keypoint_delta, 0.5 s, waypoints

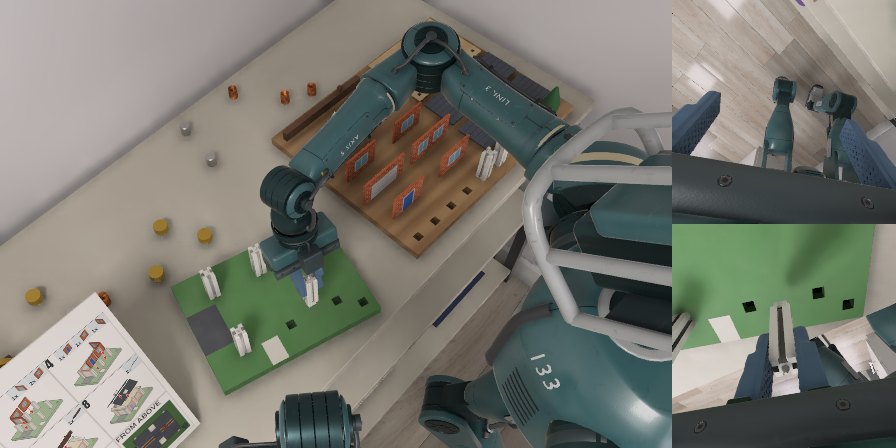R -43 1000 522, 12 98 -18, 85 0 53, 19. L -20 853 188, 0 100 0, 18 0 98, 110. Base. Camera 1114, 0 84 54, 100 0 0

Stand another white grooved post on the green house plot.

R468517472513500509482501488 L500500500500500500500500500 B500500500
